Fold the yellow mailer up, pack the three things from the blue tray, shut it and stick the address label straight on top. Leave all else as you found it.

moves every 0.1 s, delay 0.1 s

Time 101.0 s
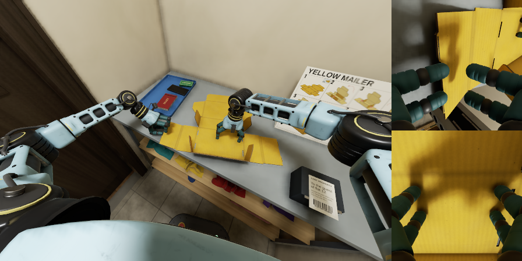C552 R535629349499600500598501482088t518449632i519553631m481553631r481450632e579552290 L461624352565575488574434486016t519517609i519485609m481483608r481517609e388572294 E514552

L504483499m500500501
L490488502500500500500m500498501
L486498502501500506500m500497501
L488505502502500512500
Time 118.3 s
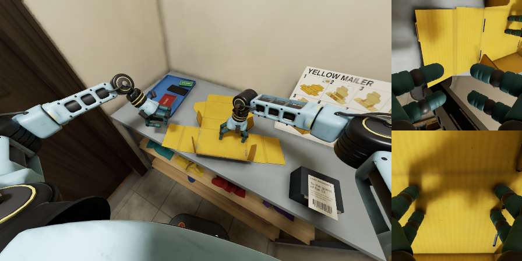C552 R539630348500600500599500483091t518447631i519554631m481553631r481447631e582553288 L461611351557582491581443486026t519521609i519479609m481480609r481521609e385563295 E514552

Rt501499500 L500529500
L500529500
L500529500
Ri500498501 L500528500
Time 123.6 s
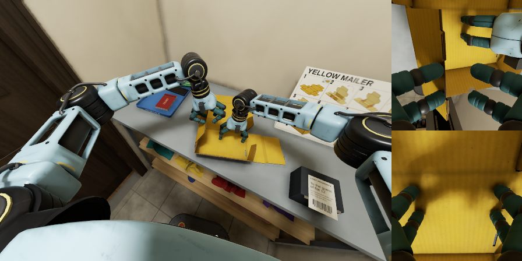C552 R539630348500600500599500483090t519447631i519553632m481553631r481447631e582552288 L509593343521598496596478484026t519521609i519479609m481479609r481521609e427555321 E514552

R504487498 L502476482505500524500
R506467498 L501486488503500515500
R508446498
R509435496m500501500e512467492
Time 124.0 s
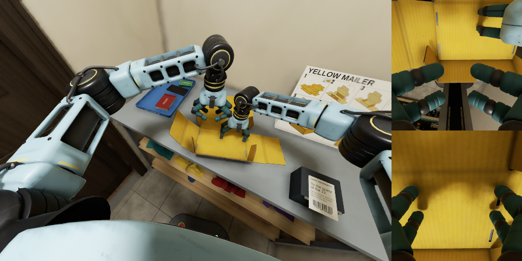C552 R540625347500600500599500483091t519447631i519553631m481553631r481446631e582551287 L509587338501600500599499484026t519521609i519479609m481479609r481521609e434548321 E514552

R516435491
R526442485
R541456477
R554470470
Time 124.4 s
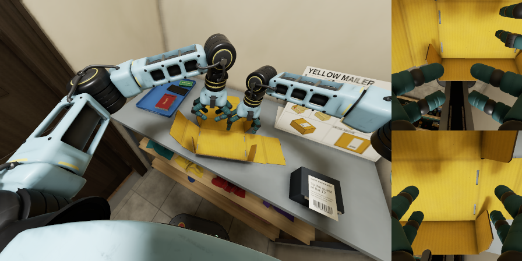C552 R547605344500600500599500483091t519447631i519554632m481553631r481446631e591539281 L509587338500600500599500484026t519521609i519479609m481479609r481521609e436547321 E514552

R562481465
R562487464
R547492472
R527496482
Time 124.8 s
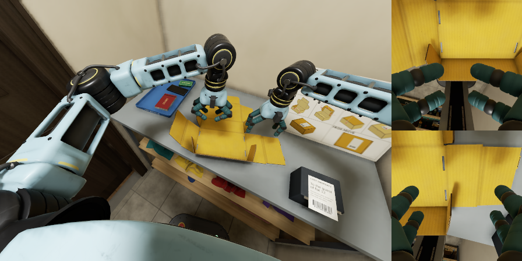C552 R563600335499600501599501483091t519447631i519554632m481553631r481446631e602538271 L508587338500600500599500484026t519521609i519479609m481479609r481521609e435547322 E514552

hold
hold
hold
R500499499
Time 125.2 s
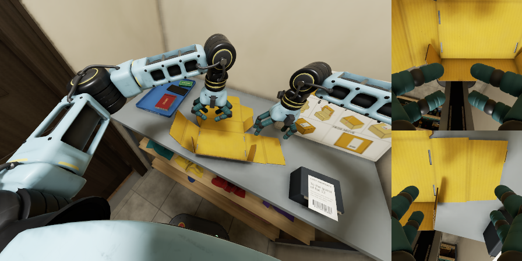C552 R568600332500600500599500483091t519447631i519554632m481553631r481446631e607538266 L508587338500600500599500484026t519521609i519479609m481479609r481521609e435547321 E514552

hold
hold
L499500498
L498500498
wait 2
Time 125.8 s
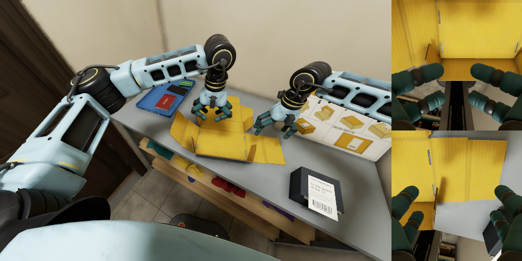C552 R568599332500600500599500483091t519447631i519554632m481553631r481446631e606538266 L508587338500600500599500484026t519521609i519479609m481479609r481521609e435547321 E514552

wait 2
Lt500501503i500498503m500498503r500501503
Lt500511513i500489513m500489513r500511513
Lt500525520i500472520m500472521r500527521
Lt500535517i500462518m500462518r500538518
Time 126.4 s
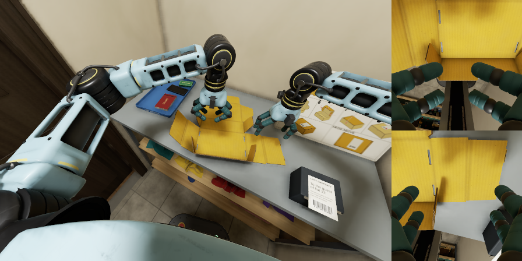C552 R568599332500600500599500483091t519447631i519554632m481553631r481446631e606538266 L508587337500600500599500484032t519525615i519476614m481476613r481524614e435547321 E514552

Lt500532508i500467510m500467510r500533510
Li500482503m500482503r500518503
Li500491499m500491499r500509499
Lt500502500m500496499r500504499
